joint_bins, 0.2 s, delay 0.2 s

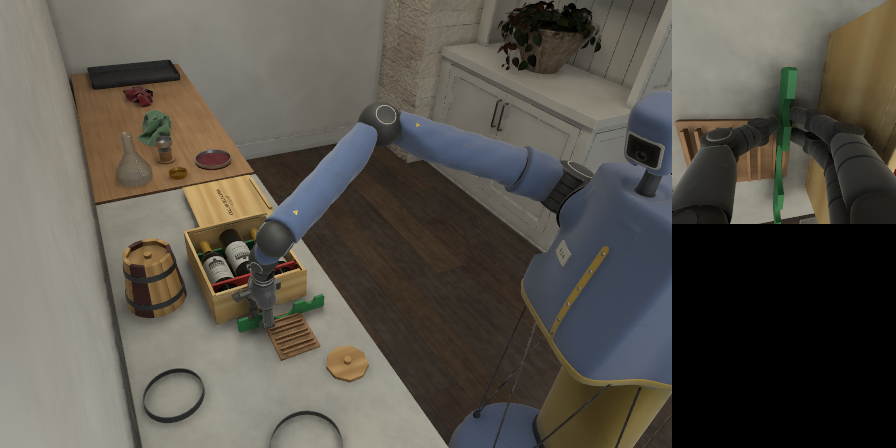R joints 109 14 -129 75 -68 18 -142, 941 -149 40, 6 -17 -98, 35 -92 19, 10, tips 0 -17 177, 15 15 178, -15 16 178. Torso joints 619. Base. Camera 887 858 1101, -12 -80 -59, -99 11 5

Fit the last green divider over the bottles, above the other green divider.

128 128 128 128 128 128 128 0 128 128 127 128 128 127 128 127 128 128 128 128 128
